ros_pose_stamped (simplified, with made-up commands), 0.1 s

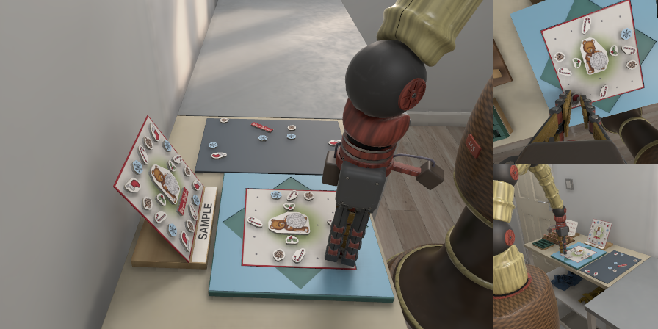R 535 332 41, 0 1 -100, -22 -98 -1, 19. Camera 655 709 495, 6 -78 -63, -100 -8 0
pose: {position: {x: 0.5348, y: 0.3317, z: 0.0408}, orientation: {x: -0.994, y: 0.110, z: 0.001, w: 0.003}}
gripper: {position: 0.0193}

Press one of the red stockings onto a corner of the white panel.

pose: {position: {x: 0.5355, y: 0.3314, z: 0.0355}, orientation: {x: -0.994, y: 0.110, z: 0.001, w: 0.002}}
gripper: {position: 0.0294}
